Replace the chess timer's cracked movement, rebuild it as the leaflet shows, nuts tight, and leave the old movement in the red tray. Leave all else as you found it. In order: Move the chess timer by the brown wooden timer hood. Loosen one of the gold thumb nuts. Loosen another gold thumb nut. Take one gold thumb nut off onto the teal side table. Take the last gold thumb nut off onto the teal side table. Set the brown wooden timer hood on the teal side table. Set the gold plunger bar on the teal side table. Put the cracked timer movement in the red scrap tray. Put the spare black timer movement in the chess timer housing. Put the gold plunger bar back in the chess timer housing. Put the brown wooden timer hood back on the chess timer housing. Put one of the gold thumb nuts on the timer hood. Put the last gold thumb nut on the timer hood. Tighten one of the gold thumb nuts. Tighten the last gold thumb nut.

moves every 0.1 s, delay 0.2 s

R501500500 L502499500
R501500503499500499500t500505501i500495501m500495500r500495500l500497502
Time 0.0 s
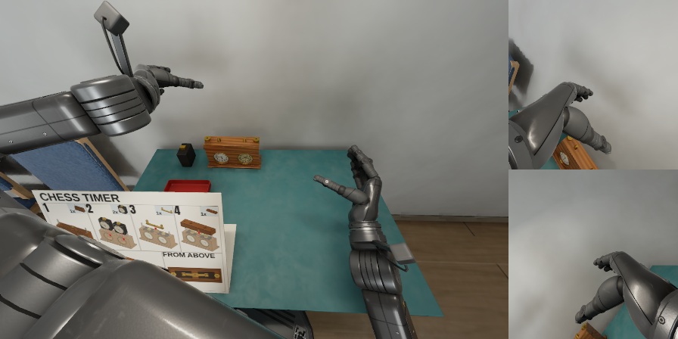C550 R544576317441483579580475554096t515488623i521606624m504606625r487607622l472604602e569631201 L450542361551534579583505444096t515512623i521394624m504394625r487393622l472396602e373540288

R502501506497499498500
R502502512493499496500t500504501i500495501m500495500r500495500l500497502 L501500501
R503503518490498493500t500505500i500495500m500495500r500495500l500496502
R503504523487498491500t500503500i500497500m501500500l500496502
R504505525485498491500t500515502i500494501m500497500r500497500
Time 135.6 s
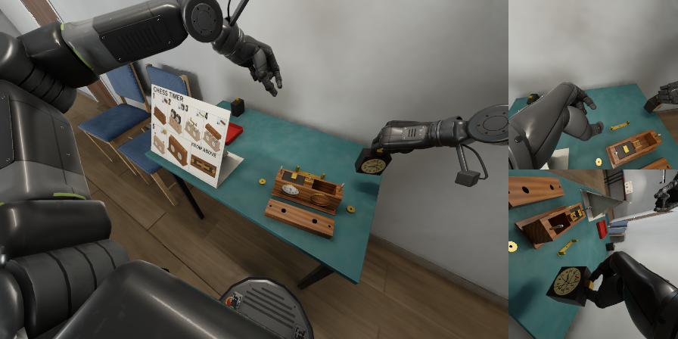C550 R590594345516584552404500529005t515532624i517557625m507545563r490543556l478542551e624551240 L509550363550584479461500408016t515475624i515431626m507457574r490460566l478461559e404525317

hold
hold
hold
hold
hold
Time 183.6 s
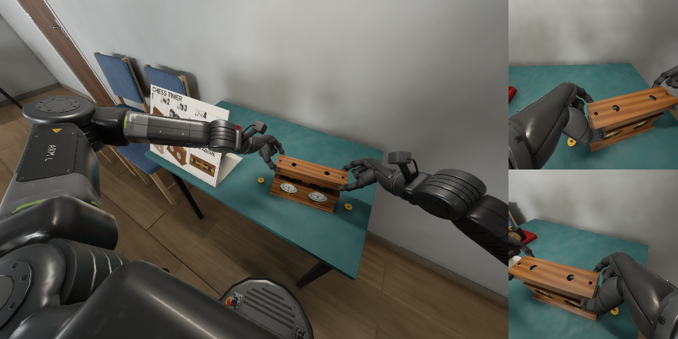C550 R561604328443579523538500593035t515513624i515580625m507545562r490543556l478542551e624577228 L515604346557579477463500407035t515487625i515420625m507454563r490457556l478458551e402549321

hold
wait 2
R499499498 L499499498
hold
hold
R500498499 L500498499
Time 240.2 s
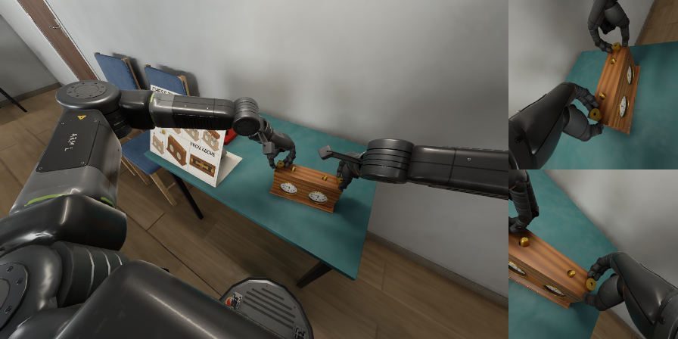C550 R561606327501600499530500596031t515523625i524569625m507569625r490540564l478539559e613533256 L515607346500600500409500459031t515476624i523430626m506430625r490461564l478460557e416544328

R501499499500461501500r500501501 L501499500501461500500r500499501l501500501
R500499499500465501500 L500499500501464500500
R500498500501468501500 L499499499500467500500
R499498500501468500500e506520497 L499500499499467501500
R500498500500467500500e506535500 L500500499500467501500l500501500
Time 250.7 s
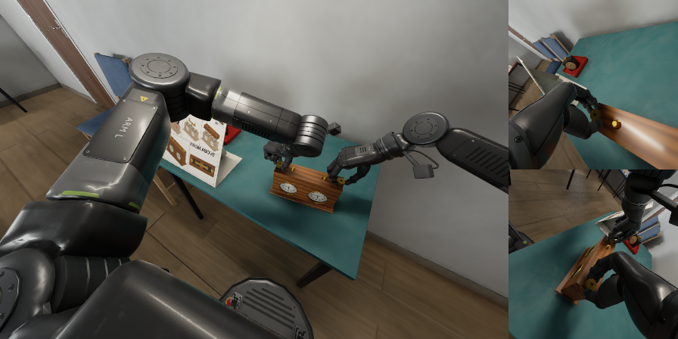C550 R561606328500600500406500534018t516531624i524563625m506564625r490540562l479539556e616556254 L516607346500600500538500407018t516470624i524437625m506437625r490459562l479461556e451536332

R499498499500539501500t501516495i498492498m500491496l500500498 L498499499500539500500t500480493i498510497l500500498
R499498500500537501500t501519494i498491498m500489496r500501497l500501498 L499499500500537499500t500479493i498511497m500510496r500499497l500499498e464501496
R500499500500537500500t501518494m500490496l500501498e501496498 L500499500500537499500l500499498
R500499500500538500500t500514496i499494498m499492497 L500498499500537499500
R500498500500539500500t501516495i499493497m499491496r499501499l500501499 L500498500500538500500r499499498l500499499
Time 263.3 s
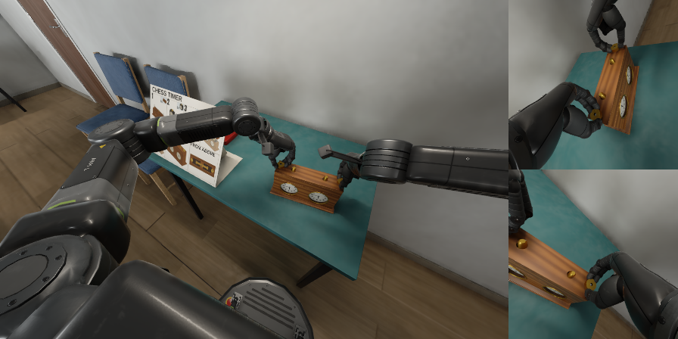C550 R561606327500600500539500592017t514531624i524562625m507563625r490540560l479540554e611532258 L516606346501600500406501467017t516468624i524437625m506437625r491460560l479460555e415565326

hold
Rr499501499l500501499
Li498513496r499499499l500499499
hold
Rt505525490r500501499l500501499
Lt500475490r500499499
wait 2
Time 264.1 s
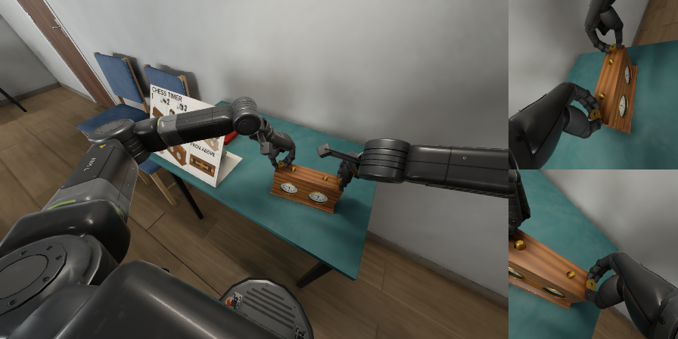C550 R561606327500600500541500591017t514531624i524562625m507563625r490542557l478541552e611532258 L516606346500600500405500470017t516468624i524437625m506437625r490459557l478458551e415565326

hold
hold
R500498499500506500500 L500498499500506500500
R500498499500512500500 L500498499500512500500
R500498499500517500500 L500498499500518500500
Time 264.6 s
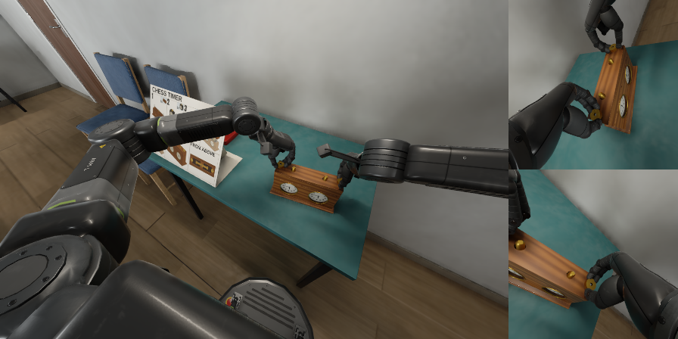C550 R561606327500600500541500591017t515531624i524562625m507563625r490542556l478542551e611532258 L516606346500600500405500470017t515468624i524437625m506437625r490458556l478458551e415565327

R500498499500521500500e486498515 L500498499500521500500
R500498499500519500500 L501498499500520500500
R500498499500514500500t504525491m498487494r500501500 L501498499500515500500
R500498498500508500500 L500499498500508500500
R500498499
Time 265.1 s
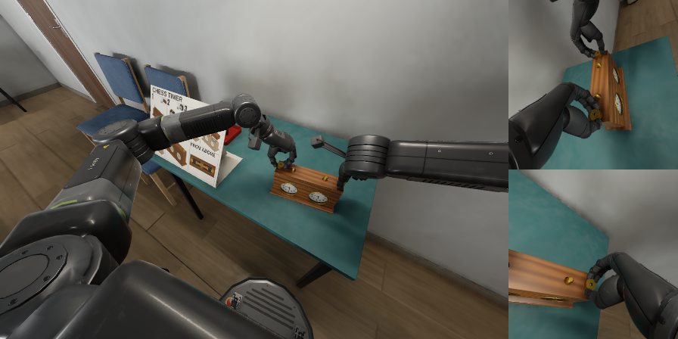C550 R561607327500600499564500577017t515531624i524562625m507563625r490542556l478542551e606532264 L516607346500600500400500496017t515468624i524437625m506437625r490458556l478458551e417566327

hold
hold
hold
R500498499500505500500 L500498498500505500500
R500498499500510500500 L500498499500510500500
R500498499500515500500 L500498499500516500500
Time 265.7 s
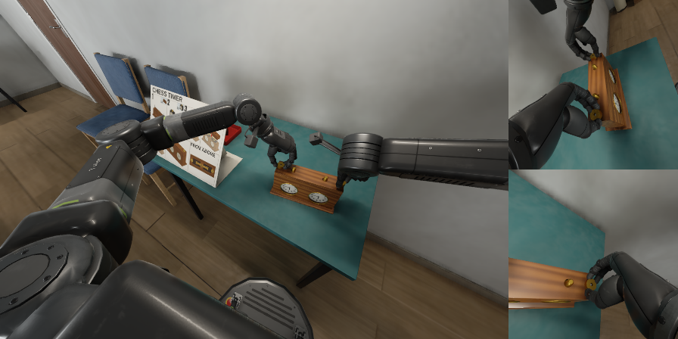C550 R561607327500600499571500571016t514531624i524562625m505563625r490543556l478542551e604533266 L516607346500600500400500506017t515468624i524437625m506437625r490458556l478458551e418566327

R500498499500518500500e487498511 L500498499500520500500
R500498499500517500500 L501498498500519500500t500476490m500513494r500499500
R500498498500513499500 L500498498500514500500
hold
R501498498500503500500t508525491i498489497
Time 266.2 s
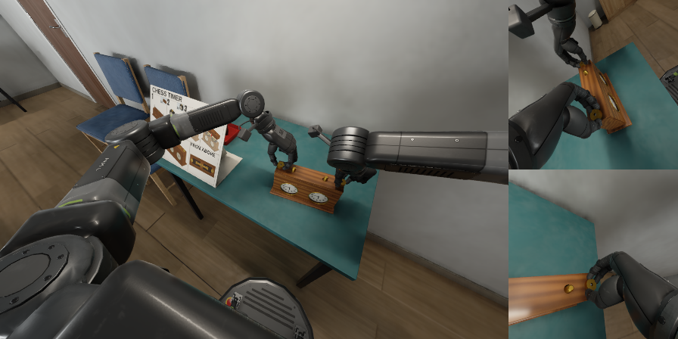C550 R561606327500600499586501551016t513531624i524562625m505563625r490543556l478542551e599532270 L516607346501600499406501533017t515468624i524437625m506437625r490458556l478458551e423567328

hold
hold
R500498499 L500498499500501501500
hold
hold
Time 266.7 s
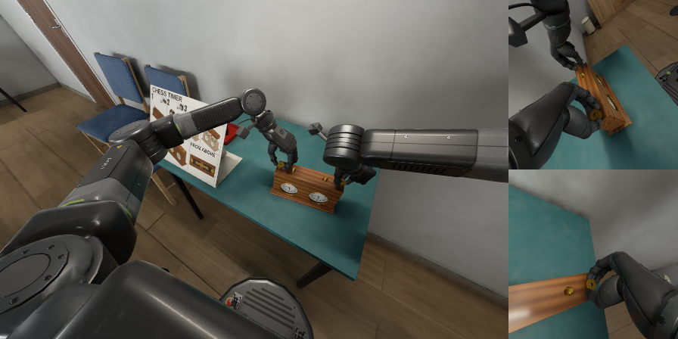C550 R561606327500600499589500545016t514531624i524562625m505563625r490543556l478542551e598533271 L516607346501600499408501539017t515468624i524437625m506437625r490457556l478458551e424568329

L500498498
hold
L500498498501504500500
L500498498501508500500
L500498498500509500500
L500498498500509500500
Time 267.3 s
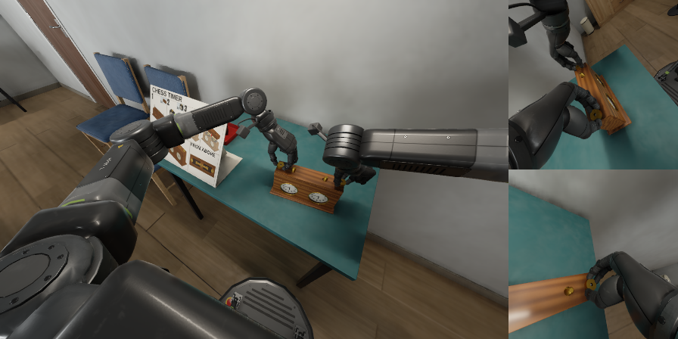C550 R561606327500600499589500545016t514531624i524562625m505563625r490543556l478542551e598533271 L516607346500600500409500541017t515468624i524437625m506437625r490457556l478458551e425568329

L501498498500506500500t499476490
hold
L500498499
hold
hold
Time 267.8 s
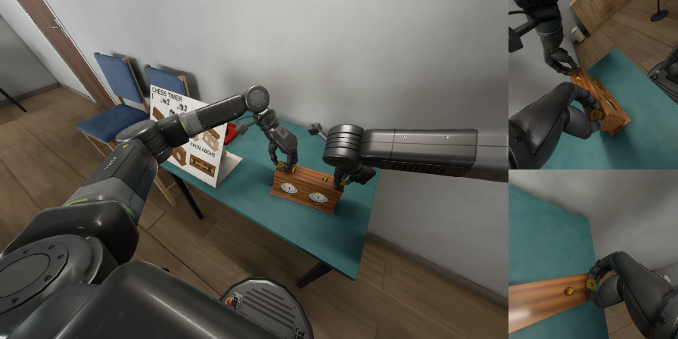C550 R561606327500600499589500545016t514531624i524562625m505563625r490543556l478542551e598533271 L516607346500600500414500551017t515469624i524437625m506437625r490457556l478458551e427568330

hold
hold
hold
L501497499
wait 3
Rt504513496i499494498m501493497 L500497498t499487496i499507498m500506497
R501497499t500499500i500499500m500499500 L500496498t500499500i500500501m500501500
Ri500501500m500501500 Lt500501500i500499500m500499500
R500495498t500499500i500502500m499502500 L500495498t500501500i500498500m500499500
R500491498t501500500i500503500m500502500 L500491498t500501499i500498499m500498499e501493502
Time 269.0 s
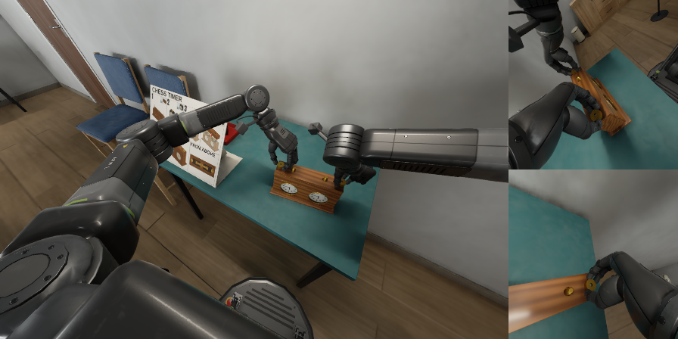C550 R561606327500600499589500545019t513528624i524562626m505563625r490543556l478542551e598533271 L516606346500600500414500551020t515471624i524436626m506436625r490457556l478458551e427568329

R500485498t501498500i500503500m500503500 L500485499t500502500i500497500m500498500
R501477497t501493500i500508500m500508500r500498503l501498502 L498477499t500508500i500492500m500492500r500501502l500501501
R502469494t501487500i500513500m501513500r500497504l500499502 L495469497t500513500i500487500m500487500r500502506l500502505
R507466482t500488500i500512500m501511500r500498506l500499504 L483465492t500512500r500501505l500501504
R512466469t500493500r500500504l500499503e517478474 L471466487r500501503l500501502
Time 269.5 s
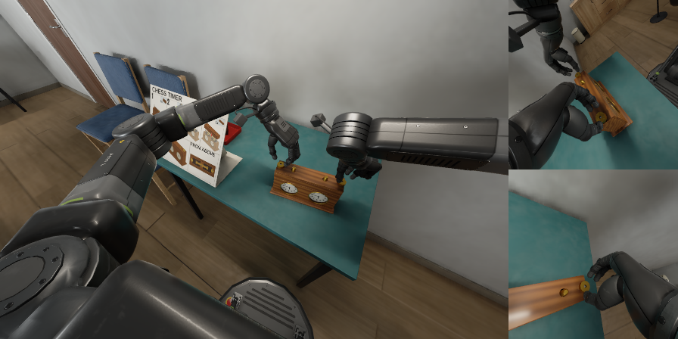C550 R561599327500600499589500545031t515524624i524570626m505570625r490542558l478541552e599530269 L515598346500600500414500551032t515476624i524430626m506430625r490458557l478459552e427564330

R514468464r500500503l501498504 L466468484r500500502l500500502
R513470466r500500502l501498503 L467470485r500500502
R510478475r500500502l501499504 L475478490r500500502
R507486484r500500502l500500502 L485485494r500500502l501500502
R504493492r500500502 L493493497r500500502
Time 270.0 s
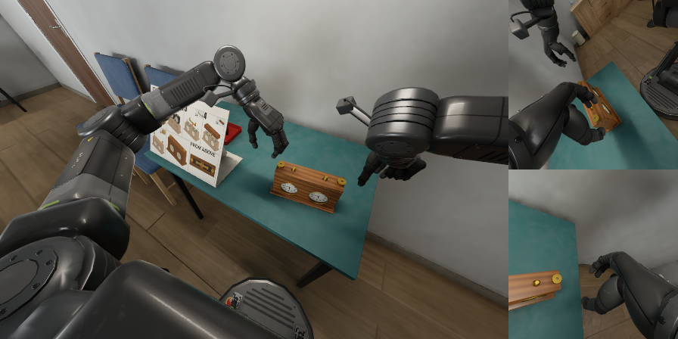C550 R567582312500600500589500545050t515514624i524579626m506579625r490540564l479539557e607520257 L501582340501600500414500551050t515486624i524421625m506421625r490459563l478460557e416558328

Rl500500501 L498497498
Lr500501501l500500501
Lr500501501l500501501
hold
hold
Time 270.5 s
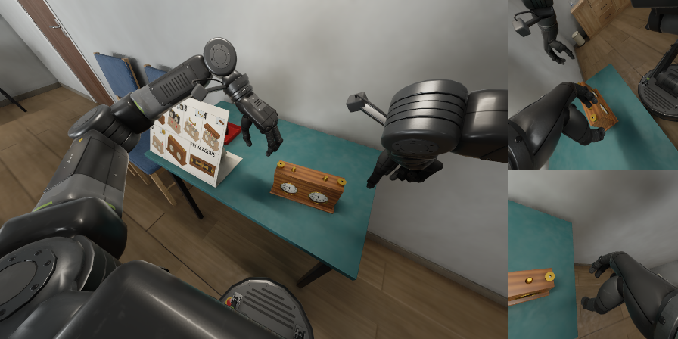C550 R569580309500600499589500545050t515514624i524579626m506579625r490540566l479539560e609519253 L498580339500600500414500551050t515486624i524421625m506421625r490459566l479460559e412557326

hold
hold
hold
hold
hold
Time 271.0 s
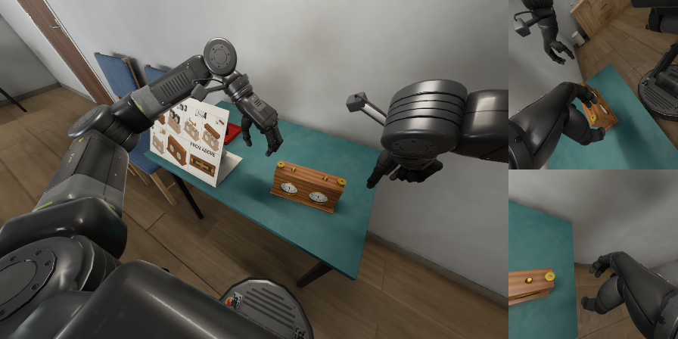C550 R569580309500600499589500545050t515514624i524579626m506579625r490540566l479539560e609519253 L498580339500600500414500551050t515486624i524421625m506421625r490460566l479461560e412557326

done
